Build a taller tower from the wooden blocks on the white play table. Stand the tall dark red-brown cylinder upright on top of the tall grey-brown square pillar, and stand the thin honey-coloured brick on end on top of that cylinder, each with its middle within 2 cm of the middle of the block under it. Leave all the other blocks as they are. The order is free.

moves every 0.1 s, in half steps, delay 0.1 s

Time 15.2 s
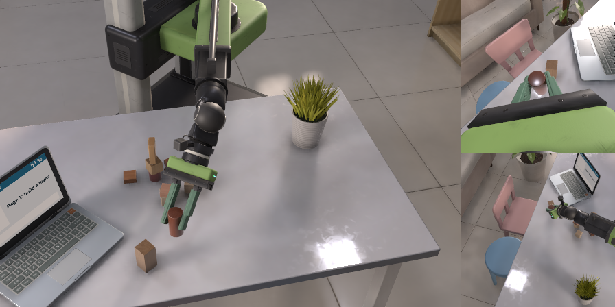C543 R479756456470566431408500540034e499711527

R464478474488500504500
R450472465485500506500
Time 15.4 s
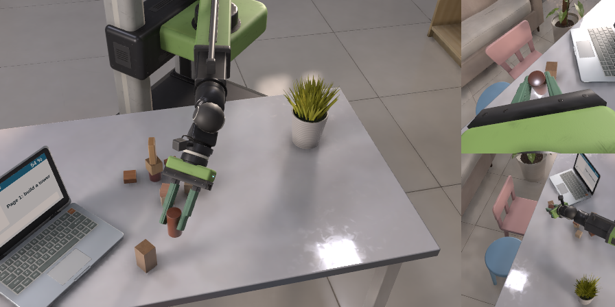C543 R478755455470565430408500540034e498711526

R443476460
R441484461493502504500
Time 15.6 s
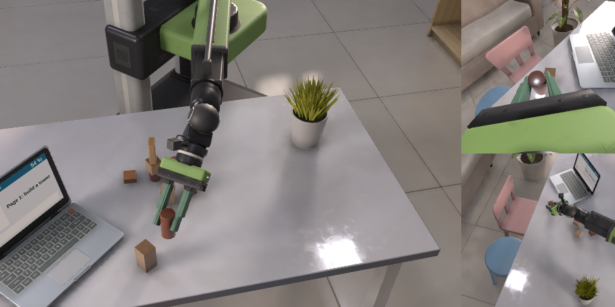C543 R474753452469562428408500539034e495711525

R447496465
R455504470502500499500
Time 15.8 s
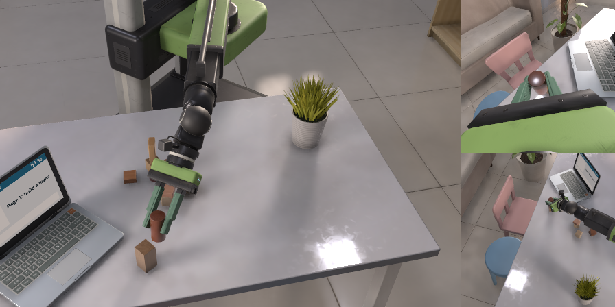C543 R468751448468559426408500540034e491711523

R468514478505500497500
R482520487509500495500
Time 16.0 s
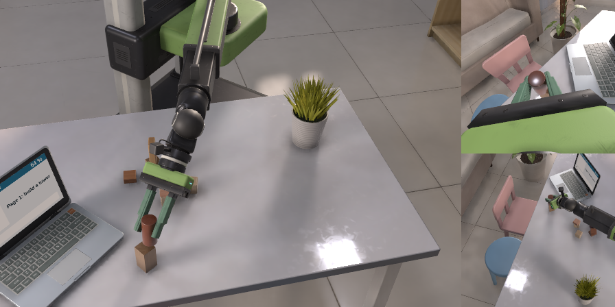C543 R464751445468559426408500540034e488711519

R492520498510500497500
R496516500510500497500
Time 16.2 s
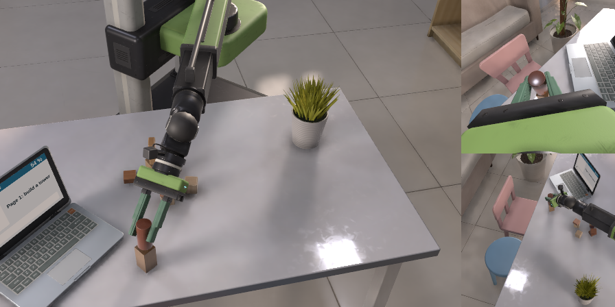C543 R462753444469561428408500540034e486712517

R498512501508500498500
R500508500505500497500
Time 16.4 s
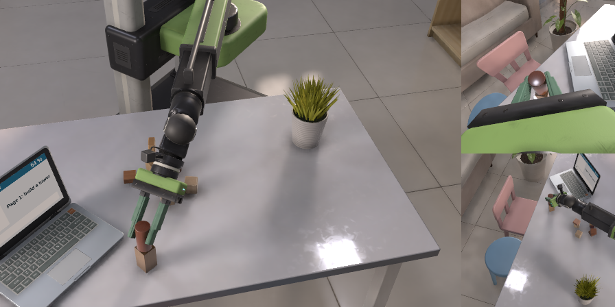C543 R462754444469564429408500540034e485712516

hold
hold
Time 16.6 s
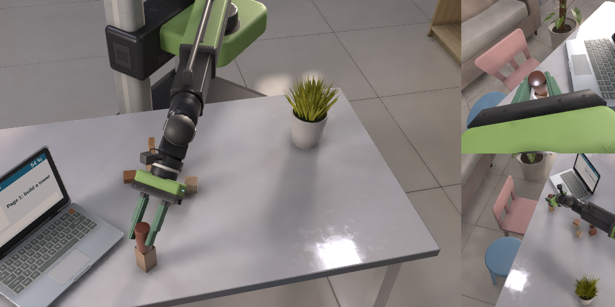C543 R462755444469565430408500540034e485712515

hold
R500500500502500499537
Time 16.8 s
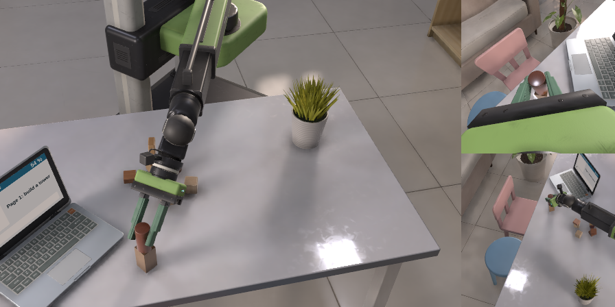C543 R462756444470565431408500540034e484712515

hold
hold
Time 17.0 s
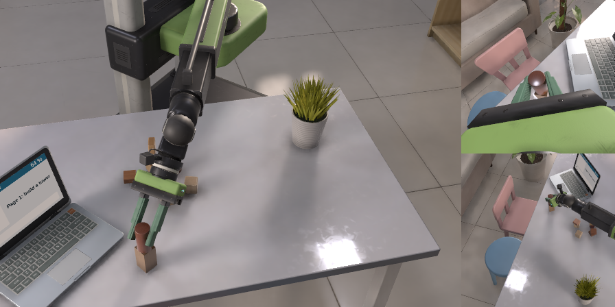C543 R462756444470566431408500540041e484712515

hold
hold
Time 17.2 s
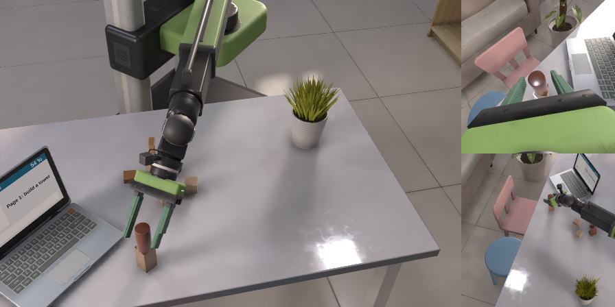C543 R462756444470566431408500540070e484711515

hold
R501498502
R505496509498500501500
R510492519496500502500
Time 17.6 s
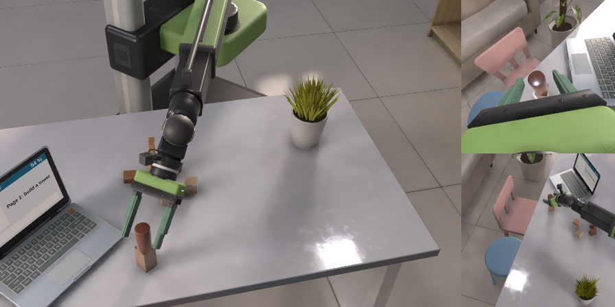C543 R462756444470566431408500540071e484711515

R519484540491500505500
R526478557489502506500
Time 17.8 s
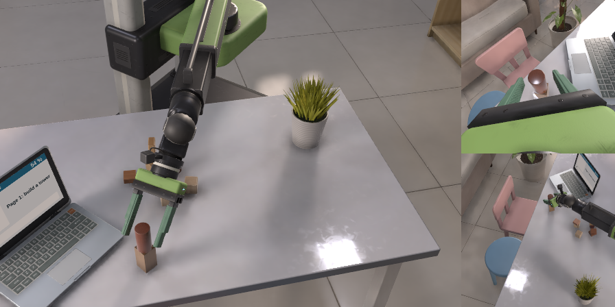C543 R462755445470565430408500540071e485711517

R529476568489506506500
R528480569491510505500
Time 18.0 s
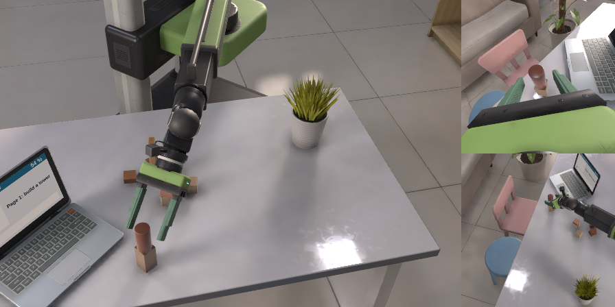C543 R464753450469562429408500540071e487711522

R520488546492510502500
R508494523
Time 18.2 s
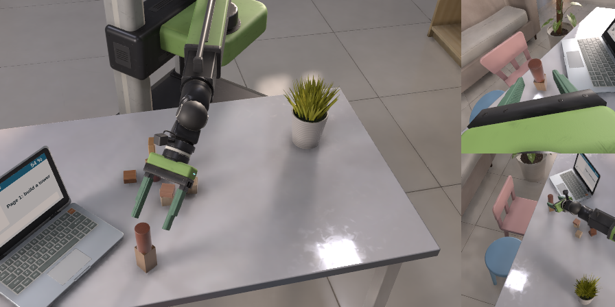C543 R467751456466560427409500542071e491711530

R503498505500502500500
hold
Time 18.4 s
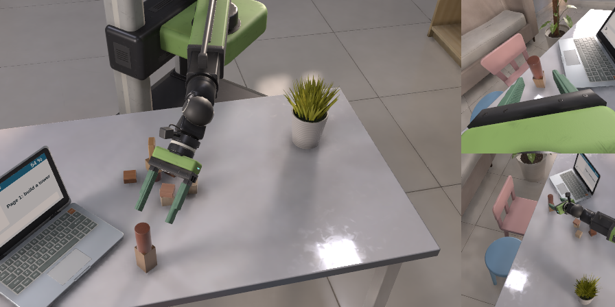C543 R468751459464558427411500545071e493712533

hold
R510500527500512500500
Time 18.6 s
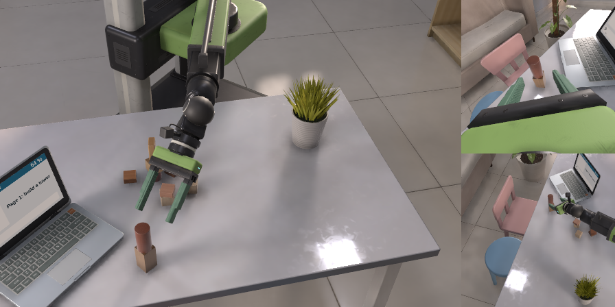C543 R468750459464559427411500545071e493711533

R520500555498524501500
R528500583500536500500
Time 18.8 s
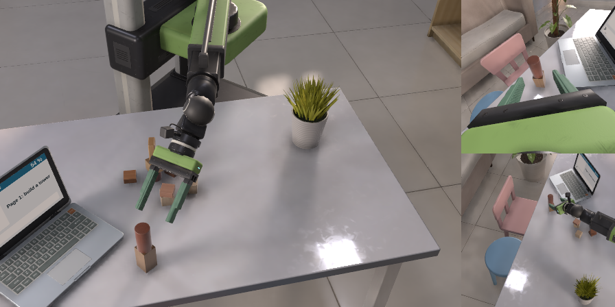C543 R468751460463559428411500546071e494711533

R529502593500542500500
R526502597502546499500
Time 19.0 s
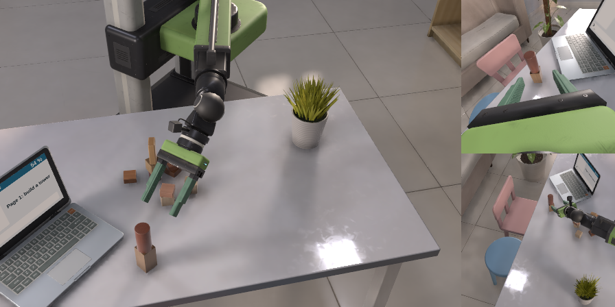C543 R471751467456558432416500555071e500711537

R526502600500548500500
R519502601500550500500
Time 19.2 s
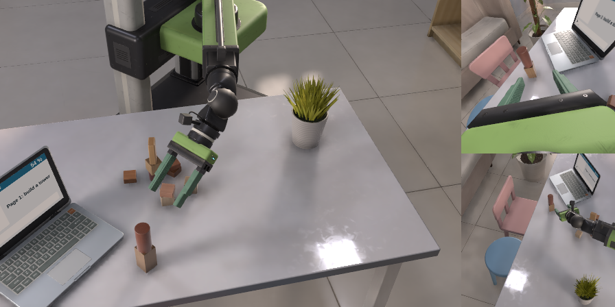C543 R473751475447559439424500565071e507711541

R513504602503550501500
R505504604503550501500
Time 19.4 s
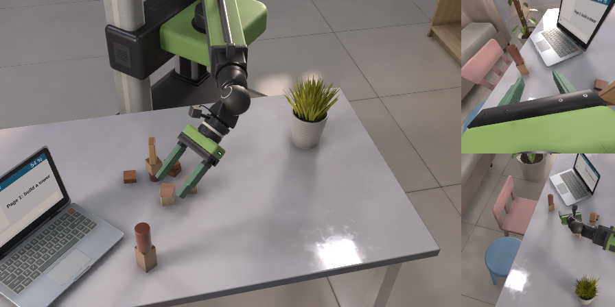C543 R475751484439559447435501576071e513711545

R501504604502550499500
R495504607502550499500
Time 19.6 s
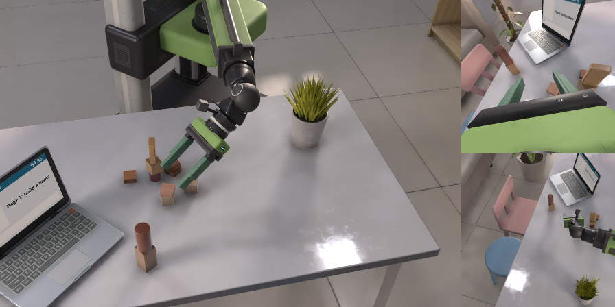C543 R476751493432559457446500584071e517711547

R493506606502548499500
R490504600502546499500
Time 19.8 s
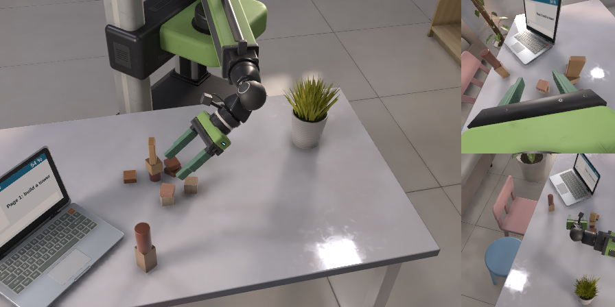C543 R476751502427559467459501591071e520711549

R491504589502540499500
R493502567502532499500
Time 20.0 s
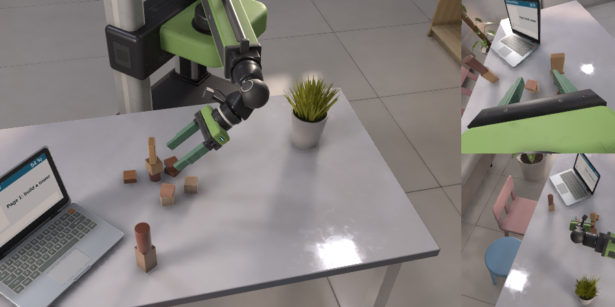C543 R475752511423560477472501596071e521712551

R496502548502522499500
hold
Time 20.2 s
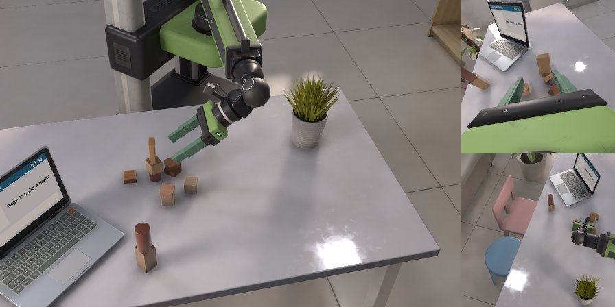C543 R474752518421560486482501598071e521712552

R499500512502506499500
hold
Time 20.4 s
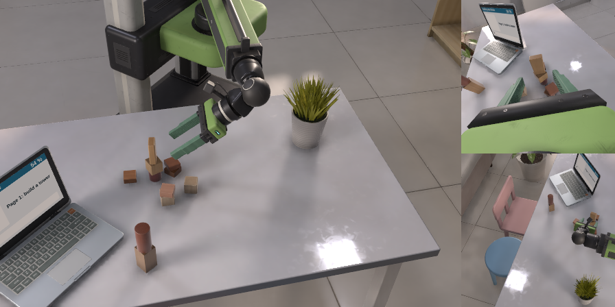C543 R474752521421560489487500599071e522712553

R500500500
hold
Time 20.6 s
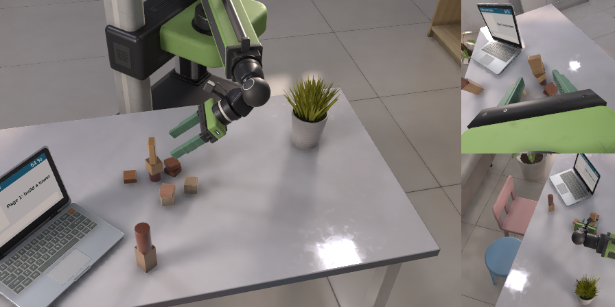C543 R474752522421560490488500599071e522712552

R499500498
R490502498501502497500
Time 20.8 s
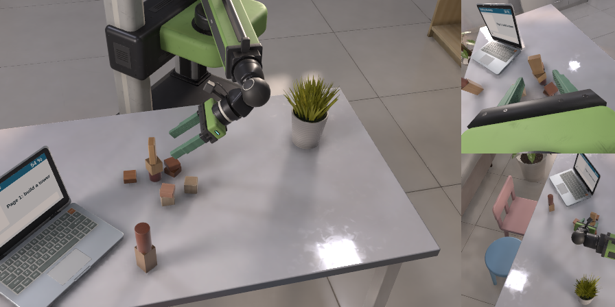C543 R474752522421560491488500599071e522712552

R476504497
R457508496502502495500
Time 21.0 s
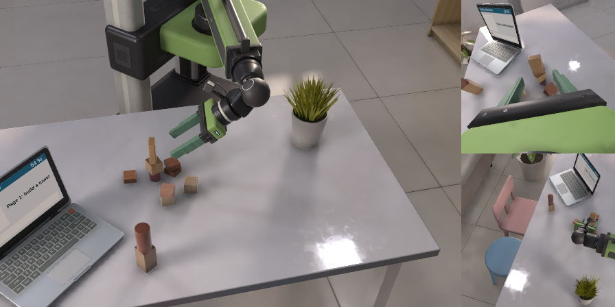C543 R473752521421560491488500599071e521712552

R444512493501502493500
R440512493501502493500
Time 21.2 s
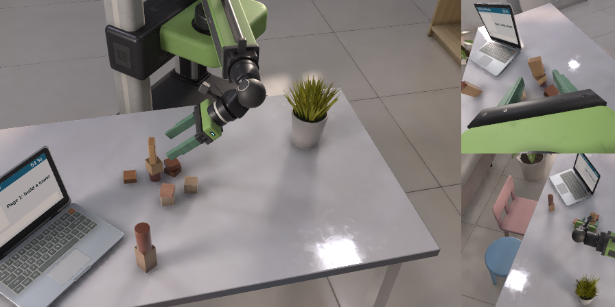C543 R470753521421561492489500599071e518712551

R444510493501502493500
R455508497
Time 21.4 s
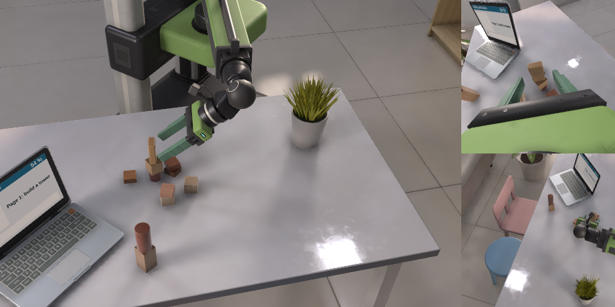C543 R464754520423563492490500599071e513712550

R464506496500500496500
R476504497
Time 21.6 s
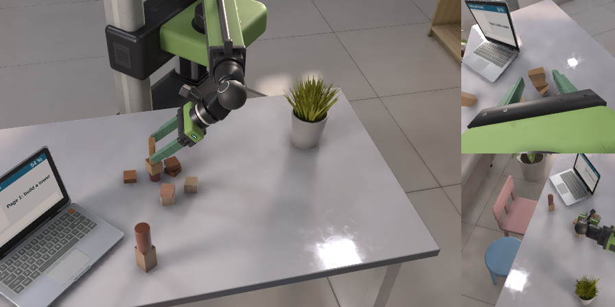C543 R460755520424564493490499600071e509712549

R486502499499500498500
R493502499
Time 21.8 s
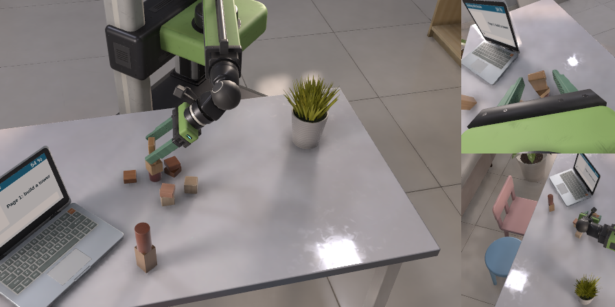C543 R457755520424565493490500600071e506712549

hold
hold
